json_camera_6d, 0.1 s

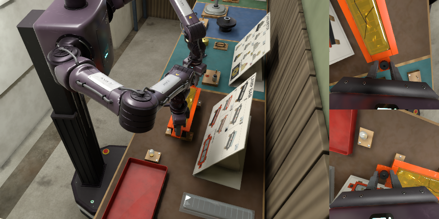R 53 82 1092, 0 70 72, -11 -71 69, 32. L 143 -140 1308, 0 69 72, -78 -46 43, 32. Base. Camera 950, 0 -70 -72
{"right": {"position": [0.053, 0.082, 1.092], "rotation": [-0.994, 0.074, -0.075, -0.106, -0.713, 0.693], "gripper": 0.032}, "left": {"position": [0.143, -0.140, 1.308], "rotation": [-0.629, 0.558, -0.541, -0.777, -0.455, 0.435], "gripper": 0.032}, "base": [0.000, 0.000, 0.000]}

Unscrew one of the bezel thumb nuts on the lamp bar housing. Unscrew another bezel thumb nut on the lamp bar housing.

{"right": {"position": [0.053, 0.082, 1.092], "rotation": [-0.994, 0.076, -0.076, -0.107, -0.713, 0.693], "gripper": 0.019}, "left": {"position": [0.143, -0.140, 1.308], "rotation": [-0.629, 0.559, -0.541, -0.778, -0.455, 0.434], "gripper": 0.022}, "base": [0.000, 0.000, 0.000]}
